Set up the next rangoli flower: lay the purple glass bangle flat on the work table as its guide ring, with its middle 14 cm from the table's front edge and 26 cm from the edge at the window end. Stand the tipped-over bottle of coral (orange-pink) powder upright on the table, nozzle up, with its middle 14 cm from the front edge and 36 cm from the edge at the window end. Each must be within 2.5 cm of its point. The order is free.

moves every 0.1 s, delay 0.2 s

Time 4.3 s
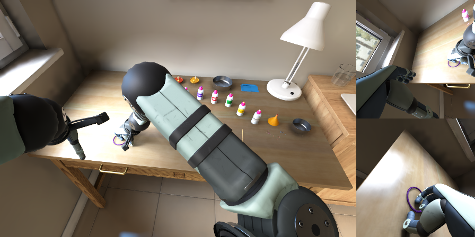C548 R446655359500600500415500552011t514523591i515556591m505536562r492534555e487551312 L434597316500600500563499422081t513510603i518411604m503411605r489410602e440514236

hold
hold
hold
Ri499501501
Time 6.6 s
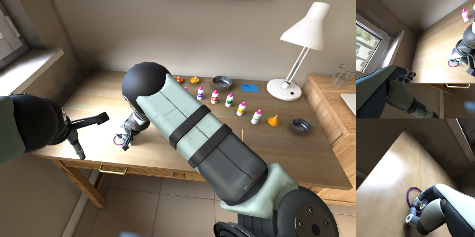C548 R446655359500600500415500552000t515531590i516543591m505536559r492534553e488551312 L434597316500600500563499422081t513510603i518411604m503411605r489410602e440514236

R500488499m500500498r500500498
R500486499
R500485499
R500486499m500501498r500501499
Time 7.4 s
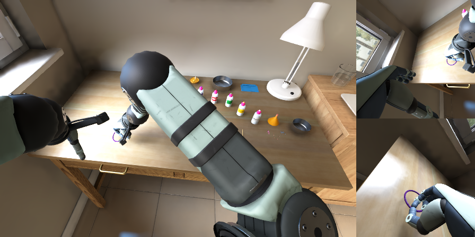C547 R446647359500600500415500552000t515531590i516543592m505537554r492535549e489545310 L434597316500600500563500422081t513510603i518411604m503411605r489410602e440514236

R498499500
R489500505
R478500511
R467502517
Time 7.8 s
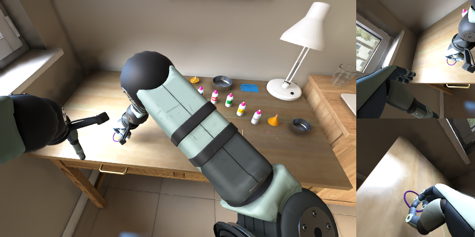C547 R445647360500600500415500552000t515531590i516543592m505537554r492535549e489545310 L434597316500600500563500422081t513510603i518411604m503411605r489410602e440514236

R462506520500500500500
R468511516
R478514511
R490512505
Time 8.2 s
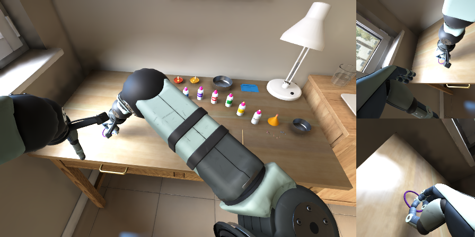C548 R431649367500600500415501552000t515531590i516543592m505537554r492535549e487555313 L434597316500600500563500422081t513510603i518411604m503411605r489410602e440514236

R497509501
R500505499
hold
hold
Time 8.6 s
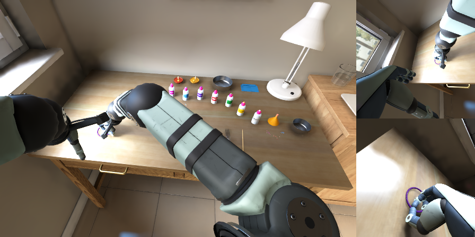C548 R426654370500600500415500552000t515531590i516543592m505537554r492535549e486564316 L434597316500600500563500422081t513510603i518411604m503411605r489410602e440514236

hold
hold
R500499498
R501498497
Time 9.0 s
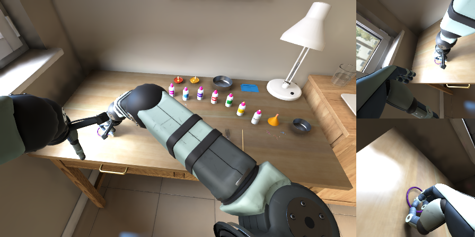C548 R426655370500600500415500552000t515531590i516543592m505537554r492535549e486565316 L434597316500600500563499422081t513510603i518411604m503411605r489410602e440514236

hold
hold
R500499499t500503499i501496497r500501499
R500499499500499500500t500502500i500498499
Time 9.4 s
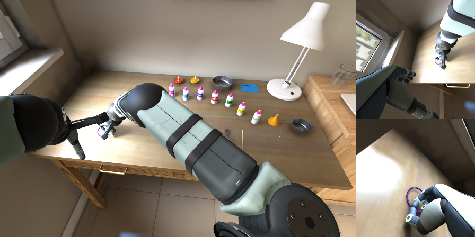C548 R426654369500600500415500552000t515531590i516543592m505537554r492535549e486564315 L434597316500600500563499422081t513510603i518411604m503411605r489410602e440514236

Rt500499500i499500500r500499500
Ri500501500r500499501
Ri500501500
Rt500499500i500502500
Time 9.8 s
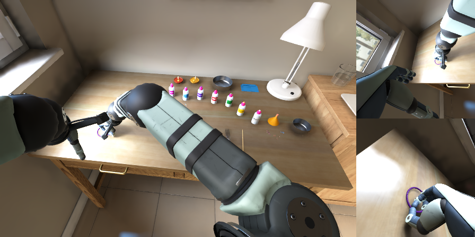C548 R426654369500600500414500551000t515531591i516543592m505537554r492535548e486564316 L434597316500600500563499422081t513510603i518411604m503411605r489410602e440514236

R500498499t500496500i499507500m500499503r500500503
R500493499t500492501i499510500m500499506r500499504
R500486499t499490500i498511500m500499506r500499505
R500477499t499494500m500500505
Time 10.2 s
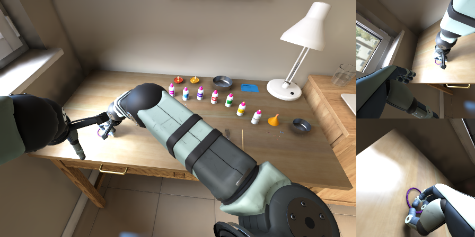C548 R426654369500600500414500551001t515528590i516548592m505537555r492534550e486564316 L434597316500600500563499422081t513510603i518411604m503411605r489410602e440514236

R501471498r500500502
R500472499t500501500r500500501
R500479499m500500501r500500501
R500489499
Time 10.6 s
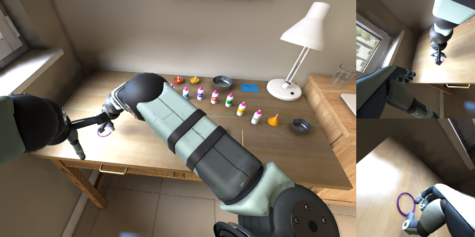C548 R426644369500600500414500551013t514521591i514557592m505536561r492534555e487558314 L434597316500600500563499422081t513510603i518411604m503411605r489410602e440514236

R501496499
hold
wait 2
Rt500498504i500503505m500500504r500500501
Rt500490511i500513512m499503518r500499511
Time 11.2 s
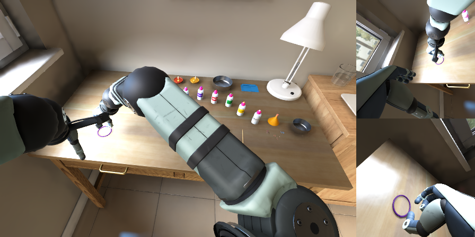C548 R426640369500600500414500551012t514522591i514557592m505536562r492534555e487554313 L434597316500600500563499422081t513510603i518411604m503411605r489410602e440514236

R500499499t501478513i501525512m498520535r499509533
Rt500473509i502525507m498547537r497539545
Rt499479503i504518501m499545524r498554534
Rt498489499m500534507r499546513
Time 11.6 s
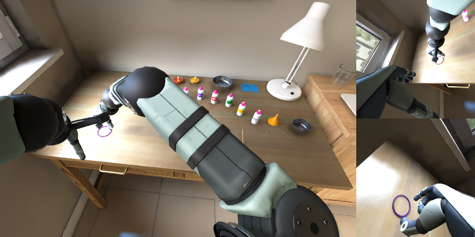C548 R426640369500600500414500551041t515507603i514577605m504545590r491535579e487554313 L434597316500600500563499422081t513510603i518411604m503411605r489410602e440514236

Rt498495498m500515500r500521500
Rt499497499r500509498
hold
R502498499t500506501i500499500m500498500r500500499
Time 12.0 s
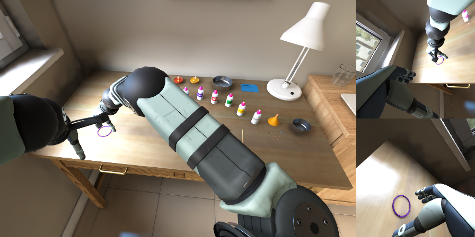C548 R426640369500600500414500551081t513491603i518588605m503588605r489586603e487554313 L434597316500600500563499422081t513510603i518411604m503411605r489410602e440514236

R509492500501499500500t500510502i500495501m500495500r500495500
R518485501503499499500t500513501i500492500m500491500r500491500
R531482504506500498500t500512500i500492499m500490500r500490500
R542484505508500498500t500510500m500489500r500489500
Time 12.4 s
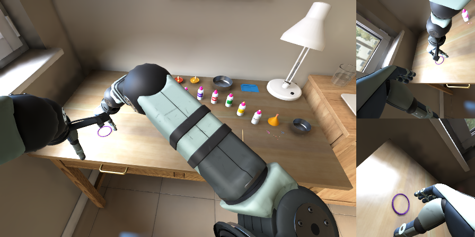C548 R429638370500600501414500551074t513497605i518582606m503585605r489585602e488552313 L434597316500600500563499422081t513510603i518411604m503411605r489410602e440514236

R549489507509499498500t500503500i500494499m500489500r500490500
R551494508509499497500t500503500m500495500r500495500
R552498508509499497500i500499500m500501500r500496500
R551499508509499497500t500507500i500498501m500501500r500498500
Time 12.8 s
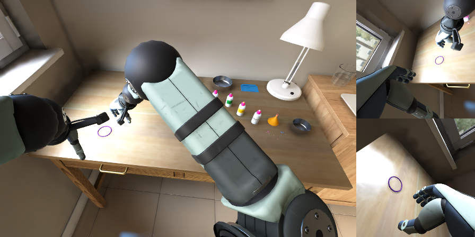C547 R448632373503599513414496550053t513507605i518574605m503572605r489572602e491541310 L434597316500600500563499422081t513510603i518411604m503411605r489410602e440514236

R552499508509500497500t500499500i500498500m500499500r500499500e510494504
R552500507508500497500t500500499i500498500m500499500e511496507
R553500507508500497500t500504500i500496500m500498500e515497511
R552500508509499497500t500501500i500499500m500498500e518499514
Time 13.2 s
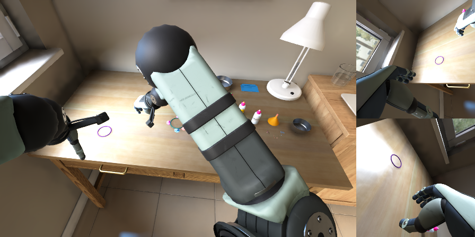C548 R471632378507596527413493549049t513510605i517571605m503572605r489570602e496536310 L434597316500600500563499422081t513510603i518411604m503411605r489410602e440514236

R553500508509499497500t500499500e520501516
R551501508509500498500
R549505507509500498500m500499500
R546510506508500497500
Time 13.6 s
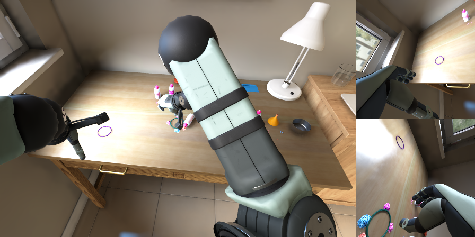C548 R494632382511591539412490547047t513510604i517569605m503570605r489570602e504535316 L434597316500600500563499422081t513510603i518411604m503411605r489410602e440514236

R532515504506500498500
R516518501503500499500
R506511500
R500503499
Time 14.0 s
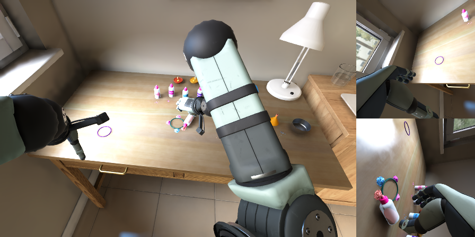C548 R510638385513586549412488546048t513509604i517570605m503570605r489570602e514539324 L434597316500600500563500422081t513510603i518411604m503411605r489410602e440514236

hold
hold
hold
hold
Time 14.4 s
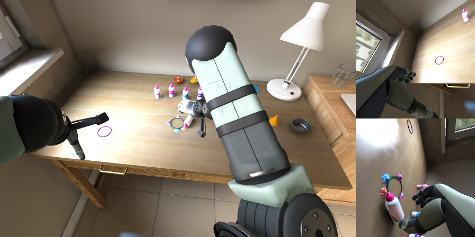C548 R511640385513586549412488546048t513509604i517570605m503570605r489570602e515542326 L434597316500600500563499422081t513510603i518411604m503411605r489410602e440514236

hold
R499498499
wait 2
R500499499
hold
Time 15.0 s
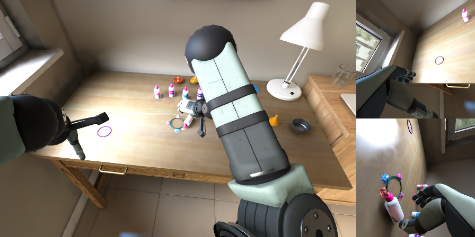C548 R511640385513586549412488546048t513509604i517570605m503570605r489570602e515541326 L434597316500600500563499422081t513510603i518411604m503411605r489410602e440514236

R500503499
R500510499501500499500
R500516500
R500517500
R500515499t500503500i500497500m500497500r500497500
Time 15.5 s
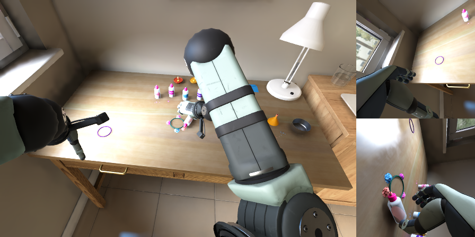C548 R511643386514586549412488545048t513509604i517570605m503570605r489570602e514543327 L434597316500600500563500422081t513510603i518411604m503411605r489410602e440514236

R500512498t500504500i500498500m500499500
R500508498501501500500t500501500i500499500m500499500r500499500
R500503499t500501500i500499500m500499500r500499500
R500500499500500500500t500505500i500497500m500498500r500499500
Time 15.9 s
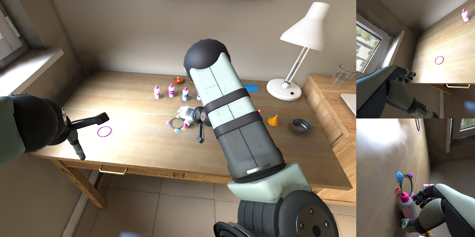C548 R511650386514586549412488546044t513512604i517568605m503568605r489568602e514549330 L434597316500600500563499422081t513510603i518411604m503411605r489410602e440514236

R500499499t500501500i500499500m500499500
Rt500505500i500497500m500498500r500495500
Rt499500500i500499500r500499500
Rt500503500i500496500m500495500r500497500
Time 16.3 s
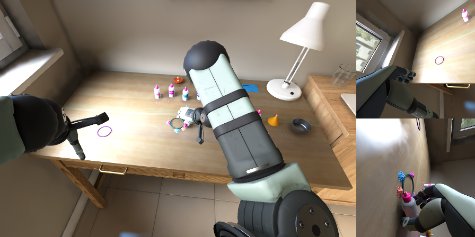C548 R511650386514586550412488546040t513514604i517566605m503567605r490567602e514550330 L434597316500600500563499422081t513510603i518411604m503411605r489410602e440514236

Rt500506500i500493500m500493500r500495500
Rt500509500i500490500m500490500r500491500
Rt500504500i500495500m500495500r500495500
Ri500495500m500494500r500495500
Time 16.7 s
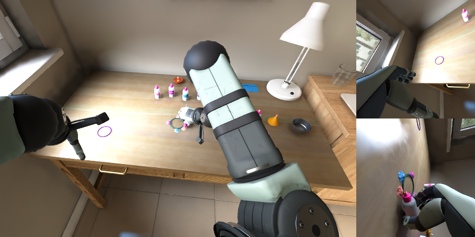C548 R511650386514586550412488546030t513518604i517560605m503561605r490562602e514550330 L434597316500600500563499422081t513510603i518411604m503411605r489410602e440514236

Rt500503499i500498499m500499499r500494500
Rt501509498i500496499m500499499
Rt501513497i500495499m500499499
R500496499i500495499m500498499
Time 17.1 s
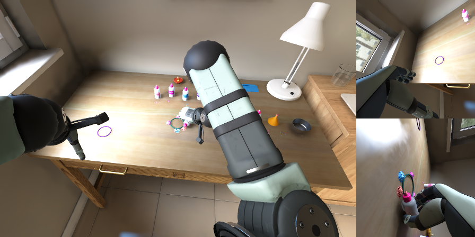C548 R511650386514586550412488546024t513520605i517556605m503557606r490554602e514550330 L434597316500600500563499422081t513510603i518411604m503411605r489410602e440514236

R500489499i500493498m500496499r500498499
R500482498r500497499
R500478498
R499481498r500499500
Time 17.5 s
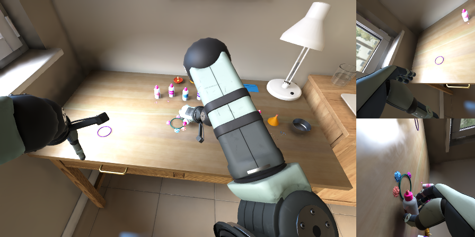C548 R511647386514586550412488546023t513522604i518557605m503557605r489553602e514548329 L434597316500600499563499422081t513510603i518411604m503411605r489410602e440514236

R499490499
hold
hold
hold
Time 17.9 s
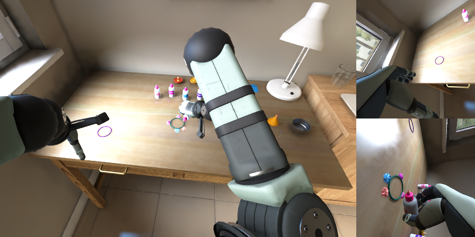C547 R511641386514586550412488546023t513522604i518556605m503557605r489552602e514543327 L434597316500600500563500422081t513510603i518411604m503411605r489410602e440514236

R494494497497501502500
R488488496493501504500
R482487495490502506500
R479488495487503507500
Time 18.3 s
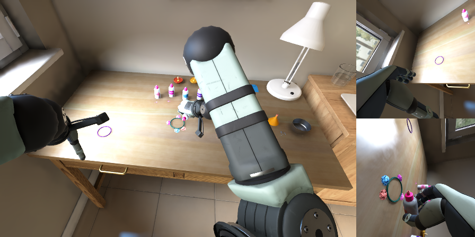C548 R509640385513588546413488547023t513522604i518556605m503557605r489552602e514542326 L434597316500600499563499422081t513510603i518411604m503411605r489410602e440514236

R476489495485503508500
R475492495485502509500r501498499
R475494495485502509500
R474496494485503509500
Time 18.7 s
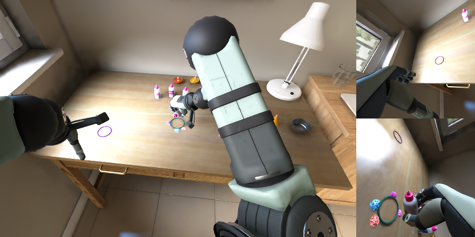C548 R499636383504596527416488553023t513522604i518556605m503557605r489552602e514537323 L434597316500600500563500422081t513510603i518411604m503411605r489410602e440514236

R474497494486503509500t500511498r500499500
R474498494486503510500
R474499493486503510500
R475499494486503510500
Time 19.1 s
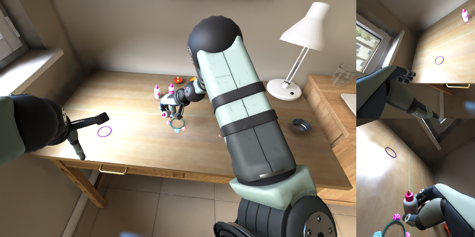C548 R487635380491599505420490559023t513521604i518556605m503557605r490552602e516537324 L434597316500600500563499422081t513510603i518411604m503411605r489410602e440514236

R475499494486503510500
R475499494486503510500
R474499494486503511500
R474499494486503511500
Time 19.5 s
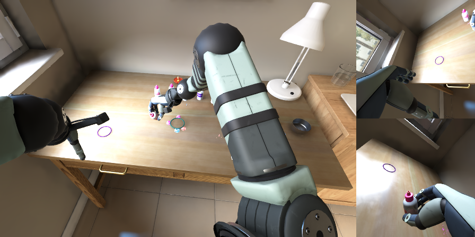C548 R476635377476596484424492564023t513521605i518556605m503557605r490552602e519541327 L434597316500600500563500422081t513510603i518411604m503411605r489410602e440514236

R475500493487503511500
R475500493487503511500
R475501494486503511500
R475502494487503511500
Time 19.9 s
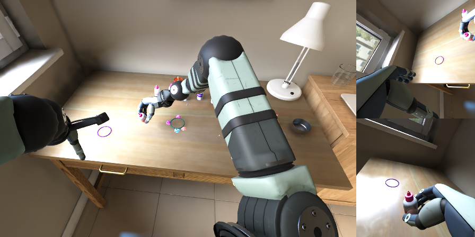C548 R464635374460585466428494569023t513521605i518556605m503557605r490552602e522548331 L434597316500600500563499422081t513510603i518411604m503411605r489410602e440514236

R476504493487503511500
R476507493488503511500
R480511494489503510500
R484515495491503508500
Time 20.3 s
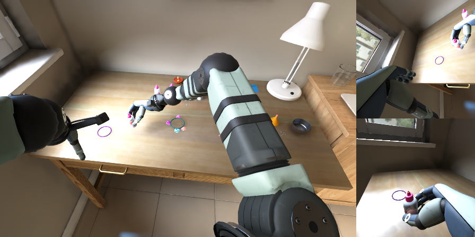C548 R452636371446568451432497573023t513521605i518556605m503557605r490552602e523559335 L434597316500600500563500422081t513510603i518411604m503411605r489410602e440514236

R492515497495502505500
R498512498498501503500
R500506498
R500502498
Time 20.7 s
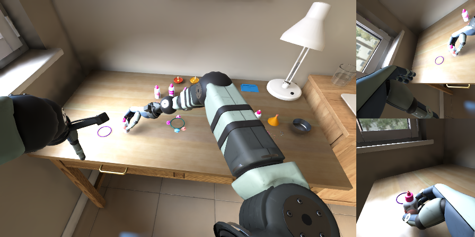C548 R446642370438557446434499575023t513521605i518556605m503557605r490552602e523572337 L434597316500600500563499422081t513510603i518411604m503411605r489410602e440514236

hold
hold
hold
R498500498
R497501497
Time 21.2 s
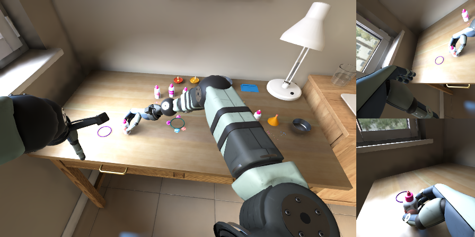C548 R446644370437556446434499575023t513521605i518556605m503557605r490552602e523575338 L434597316500600500563499422081t513510603i518411604m503411605r489410602e440514236

R497502497
R497503497
R498503498
R500503498t499511497m501496499
